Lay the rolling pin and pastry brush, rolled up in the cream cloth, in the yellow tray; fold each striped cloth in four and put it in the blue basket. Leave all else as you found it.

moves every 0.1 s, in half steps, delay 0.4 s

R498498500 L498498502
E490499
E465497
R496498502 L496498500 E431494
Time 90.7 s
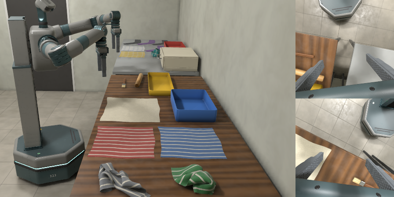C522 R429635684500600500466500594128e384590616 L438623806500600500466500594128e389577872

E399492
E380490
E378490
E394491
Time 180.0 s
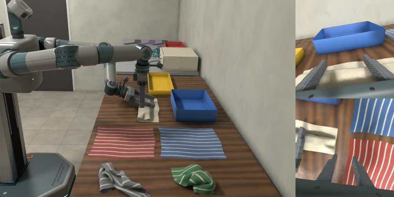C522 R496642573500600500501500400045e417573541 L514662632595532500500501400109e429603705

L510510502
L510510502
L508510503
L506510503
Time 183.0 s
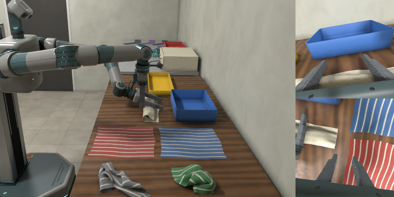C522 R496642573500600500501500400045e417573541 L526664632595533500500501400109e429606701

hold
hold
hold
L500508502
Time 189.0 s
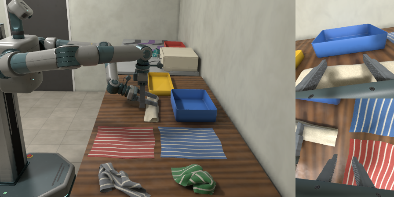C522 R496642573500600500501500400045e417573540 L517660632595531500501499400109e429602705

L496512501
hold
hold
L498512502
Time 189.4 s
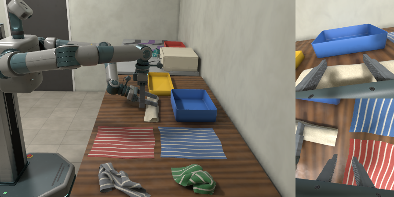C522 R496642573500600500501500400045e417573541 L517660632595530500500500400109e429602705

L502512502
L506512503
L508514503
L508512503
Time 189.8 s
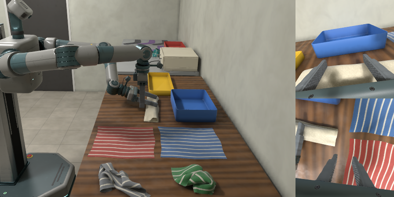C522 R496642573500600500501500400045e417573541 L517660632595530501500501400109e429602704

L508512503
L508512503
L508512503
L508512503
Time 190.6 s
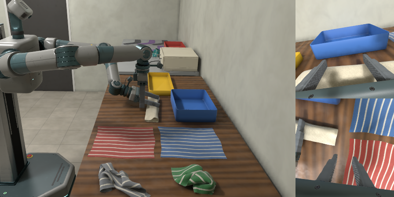C522 R496642573500600500501500400045e417573541 L521660632595530500500501400109e429603704

L508512503
L508512503
L510512504
L510512504
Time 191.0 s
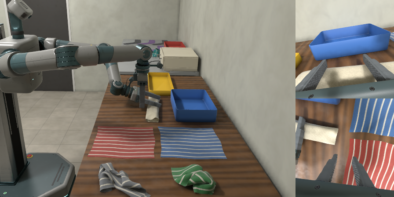C522 R496642573500600500501500400045e417573541 L523661632595530500500501400109e429604703

L510512504
L508512503
L508512503
L508512503
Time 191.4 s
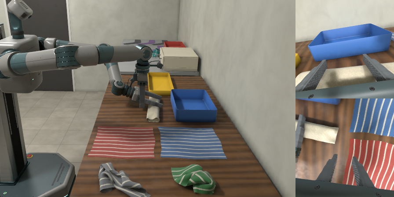C522 R496642573500600500501500400045e417573541 L525661632595530500500501400109e429604702

L508512503
L508512503
L508512503
L510512504494498501500
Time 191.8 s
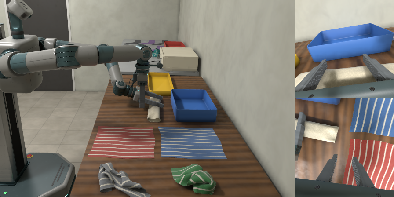C522 R496642573500600500501500400045e417573541 L527661632595531500500501400109e429605702

L510512504
L510512504
L508512503
L508512503
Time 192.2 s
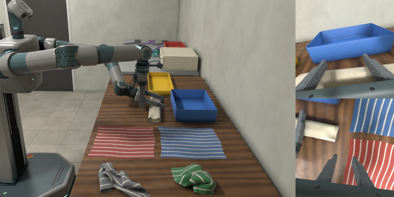C522 R496642573500600500501500400045e417573541 L529662632595531501500501400109e429606701

L508512503
L508512503
L508512503
L508512503
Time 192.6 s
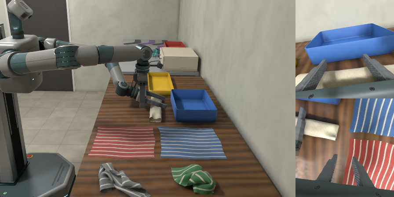C522 R496642573500600500501500400045e417573541 L531662632595531501501500400109e428607700

L508512503
L510512504
L510512502
L510512502
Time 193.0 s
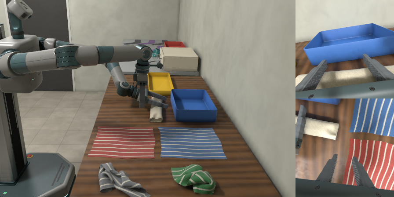C522 R496642573500600500501500400045e417573541 L533662632595531501501500400109e428607699

L508512501
L506512503
hold
hold
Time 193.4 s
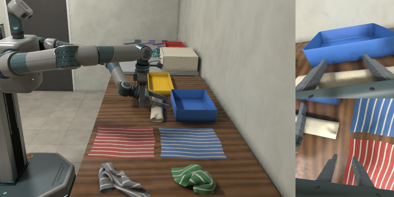C522 R496642573500600500501500400045e417573541 L535663632595531501501501400109e428608697

hold
hold
hold
hold
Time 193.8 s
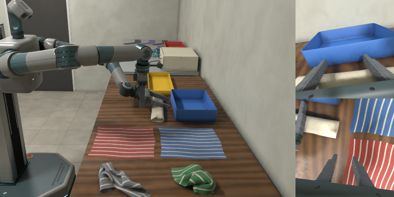C522 R496642573500600500501500400045e417573541 L536663632595531501501501400109e428609697

hold
L493510503
L489510502
L486510502
L483510503
L481510503
L479510503
L479512503
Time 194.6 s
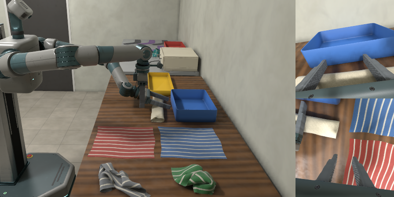C522 R496642573500600500501500400045e417573541 L536663632595531501501501400109e428608697

L480512501
L482512501
L482512501
L480512501
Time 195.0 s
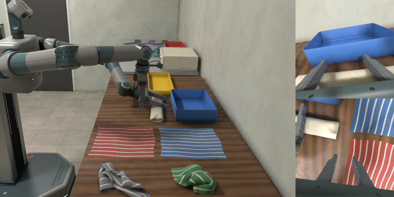C522 R496642573500600500501500400045e417573541 L533662632595531501501501400109e428608699

L480512501
L480512501
L480512501
L478512500
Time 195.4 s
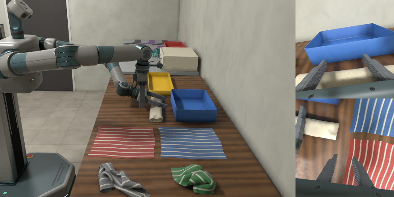C522 R496642573500600500501500400045e417573541 L531662632595531501501500400109e428607700

L478512500
L480512501
L480512501
L480512501
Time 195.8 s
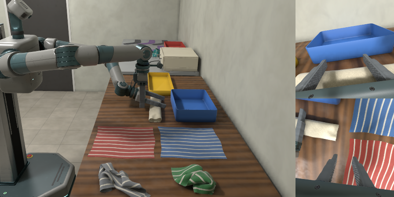C522 R496642573500600500501500400045e417573541 L529662632595530501501501400109e429606701

L480512501
L480512501
L480512501
L480512501
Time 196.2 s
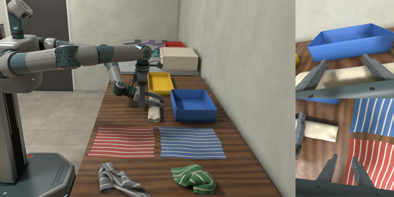C522 R496642573500600500501500400045e417573541 L526661632595530501501500400109e429605702

L480512501
L480512501
L480512501
L480512501
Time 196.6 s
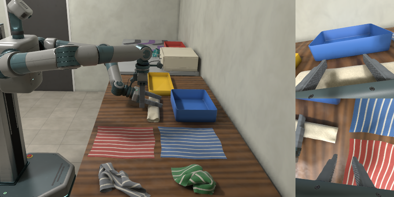C522 R496642573500600500501500400045e417573541 L524661632595530501501501400109e429604703

L480512501
L478512500
L478514500
L480514499
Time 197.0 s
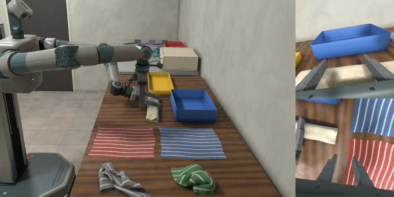C522 R496642573500600500501500400045e417573541 L521661632595530501501500400109e429604703

hold
hold
L492514501
hold
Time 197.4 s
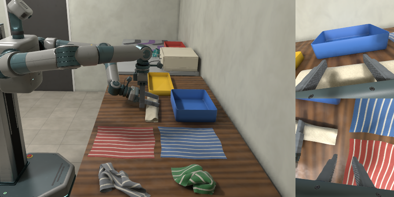C522 R496642573500600500501500400045e417573541 L519660632596529501501500400109e429603704

hold
L498498502497500506500
L502496500494500509500
L516498501494500511500
L534502502
L546506502
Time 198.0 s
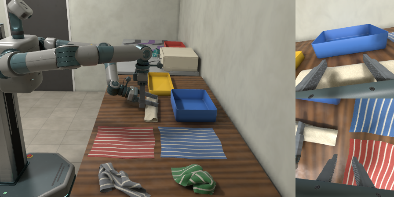C522 R496642573500600500501500400045e417573541 L518660632596529501501500400109e429603704

L552512503e498518473
L554516503
L550522502
L536528502
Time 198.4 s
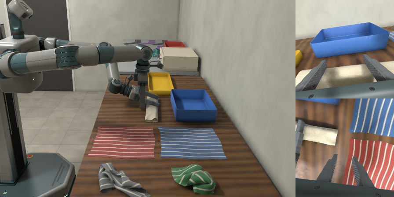C522 R496642573500600500501500400045e417573540 L522661632594534500501499400109e429603704

L520532501
L506530501
hold
hold
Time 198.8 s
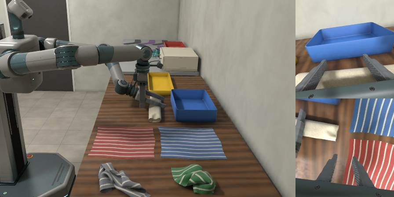C522 R496642573500600500501500400045e417573540 L531662632594534501501499400109e429605699

L494528501493500503500
hold
hold
hold
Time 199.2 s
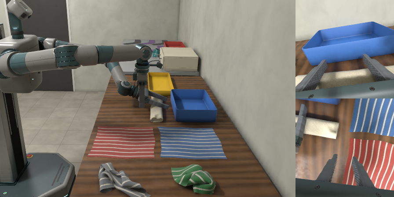C522 R496641573501600500501500400045e417573541 L533663632594534501501501400109e428607698

L493522503
L493516503
L493514503
L494512501
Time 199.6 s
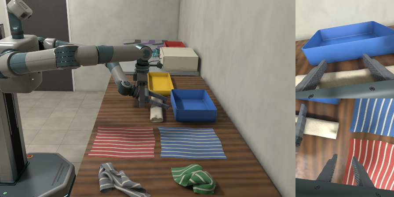C522 R496642573500600500501500400045e417573541 L533663632594534501500501400109e428606698

hold
L494510501
hold
hold
L489510502
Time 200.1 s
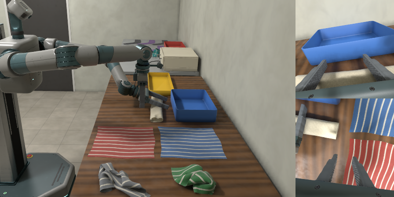C522 R496642573500600500501500400045e417573541 L533663632594535501500500400109e428606698

L486508502
L482508501
L482510501
L482510501
L480510501
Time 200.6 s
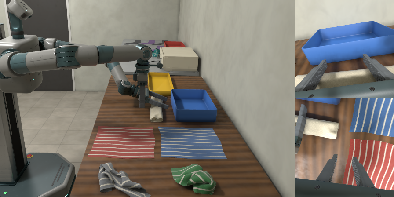C522 R496642573500600500501500400045e417573541 L533663632594535501500500400109e428606699

L480510501
L480512501
L480512501
L478512500
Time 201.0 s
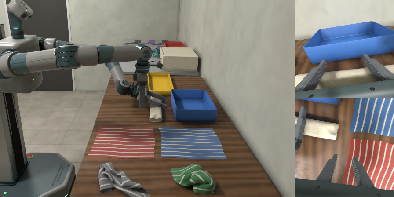C522 R496642573500600500501500400045e417573541 L531663632594534500500500400109e429605700

L477512502
L478512500
L478512500
L480512501
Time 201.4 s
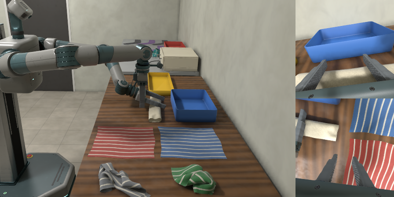C522 R496642573500600500501500400045e417573541 L529662632594534500500500400109e429605701

L480512501
L480512501
L478512500
L478512500
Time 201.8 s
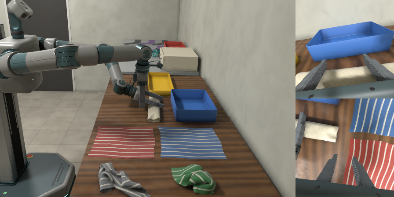C522 R496642573500600500501500400045e417573541 L526662632594534500500500400109e429604702

L478512500
L478512500
L478512500
L480512501
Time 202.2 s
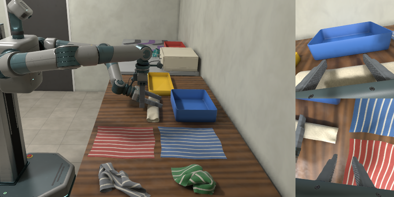C522 R496642573500600500501500400045e417573541 L524661632594534500500500400109e429604703

L480512501
L480512501
L478512500
L478512500
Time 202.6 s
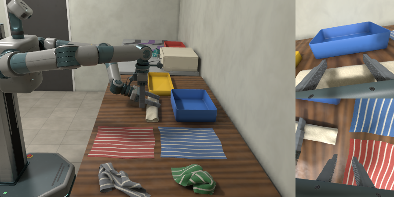C522 R496642573500600500501500400045e417573541 L521661632594533500500500400109e429603704

L478512500
L478512500
L478512498
L478512498
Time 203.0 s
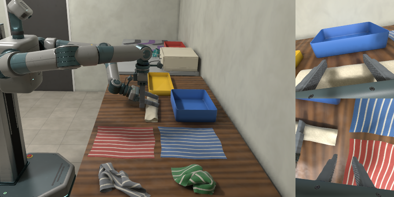C522 R496642573500600500501500400045e417573541 L519661632594533500500500400109e429603705

L482512499
hold
hold
hold
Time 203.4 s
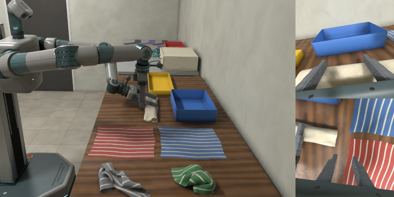C522 R496642573500600500501500400045e417573541 L516660632594533500500500400109e429603706

hold
hold
hold
hold
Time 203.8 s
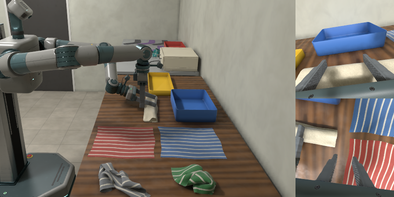C522 R496642573500600500501500400045e417573541 L515660632594533500501500400109e429603706

L493484505495500503500
L486470510
L476448532495500505500
L464434559497500506500
L453440583499500508500e493444590
Re505506507 L445454596499500508500e487448601
L444468604501500508500e480454608
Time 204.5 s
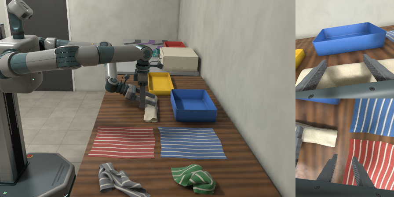C522 R496642573500600500501500400045e417573541 L514657633594534500500499400109e429600709

L441478606501500508500e476466607
L443476608501500508500e469466608
L441474608501500508500e466468606
L439476609499500508500e457466608
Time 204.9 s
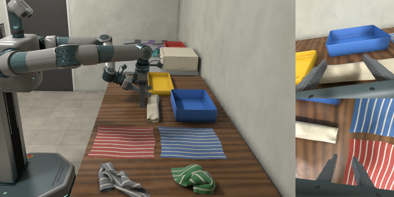C522 R496642573500600500501500400045e417573540 L506649648592538499500498400109e427591725

L441476610500498510500e453470608
L441478608500498510500e447472607
L443478606500498510500e444476602
L448480591e446478590
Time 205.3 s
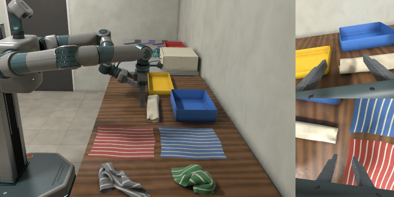C522 R496642573500600500501500400045e417573540 L497645665591542499500498400109e422585744

L457484574499500506500
L472490546
hold
hold
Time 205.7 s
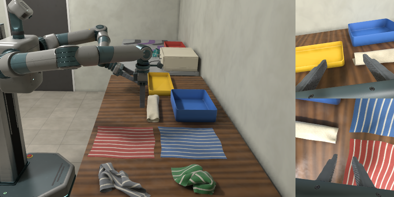C522 R496642573500600500501500400045e417573540 L488641682588547499500498400109e413580761

hold
hold
hold
B503500500
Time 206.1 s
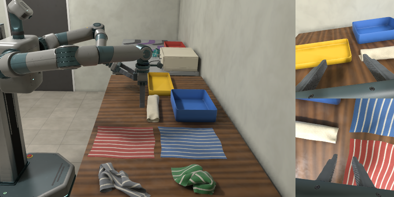C522 R496642573500600500501500400045e417574541 L485640688587549499500498400109e409579767

B513500500
B526500500
B535499499
B536499499
B530499499
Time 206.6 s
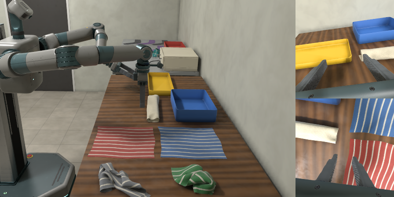C522 R497641573501600500501500400045e418574541 L486639688588548499500498400109e411579767

B517500500
hold
hold
hold
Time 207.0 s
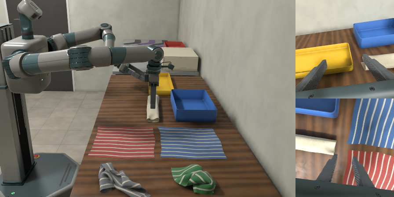C522 R513643573500600500501500400045e432574540 L502641688587549499500498400109e425579767

hold
hold
hold
hold
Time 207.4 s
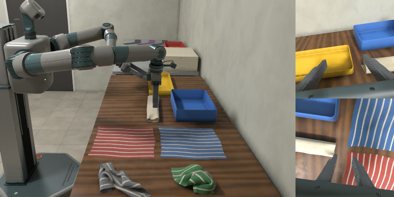C522 R512641573501600500501500400045e433573540 L501639688588548499500498400109e426579767

hold
hold
hold
R498498502500498500505
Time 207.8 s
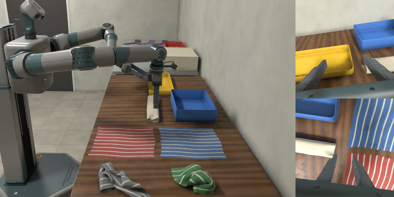C522 R513642573500600500501500400045e433574540 L502640688587549499500498400109e426579767

R496498510500492500500
R495498519500484500500
R492498533500472500500
R493498543502462502500
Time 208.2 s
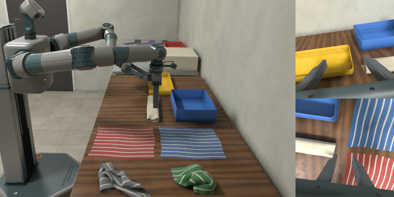C522 R513642573500600500501500400050e433574540 L502640688587549499500498400109e426579767

R491498551502456502500
R491498553502456502500
R491498553502456500500
R491498553502454500500
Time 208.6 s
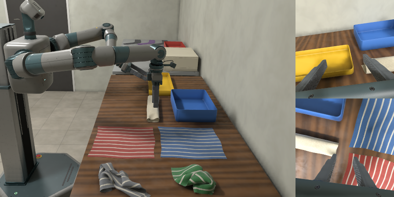C522 R512642577500600500514500401050e434574542 L502640688587549499500498400109e426579767

R491498553502454502500
R491498553502454502500
R493498552500456502500
R491500551500454502500
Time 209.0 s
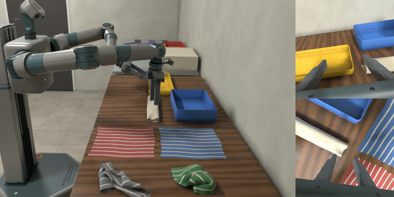C522 R511642586499600501539501408050e436574546 L502640688587549499500498400109e426579767

R491500551502454502500
R491500553502454502500
R491498553502456500500
R491498551502456500500
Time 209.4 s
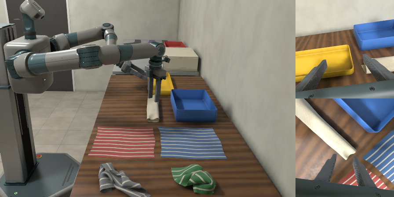C522 R510642595497600501561502421050e438575551 L502640688587549499500498400109e426579767

R491498551502454502500
R491500551502454502500
R493506556502454502500
R496512558503456505500
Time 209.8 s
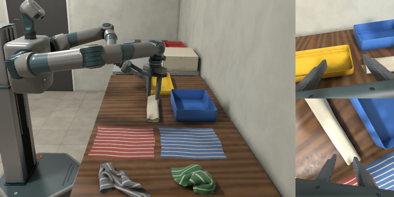C522 R510642603496600501580503439050e440575556 L502640688587549499500498400109e426579767

R500524561503456507500
R503534563505456509500
R505544568504456511500
R507546568504458511500
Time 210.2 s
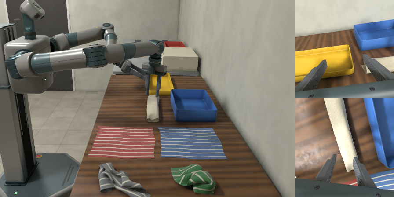C522 R509643612494600500592505462050e442577563 L502640688587549499500498400109e426579767

R506542560504464511500
R504534547503470509500
R501520529
hold
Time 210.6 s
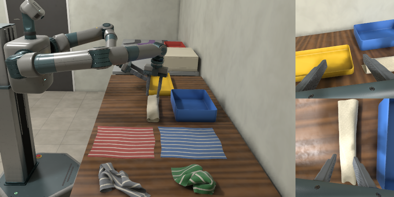C522 R510650623488599501598512487050e446583577 L502640688587549499500498400109e426579767

hold
hold
hold
hold
